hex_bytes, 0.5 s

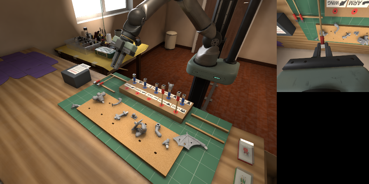R -107 313 603, -45 82 -36, 79 17 -59, 13. Base. Camera 491, 0 61 79, 100 0 0

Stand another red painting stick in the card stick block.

74EA776106E03EC82FFF6800800800
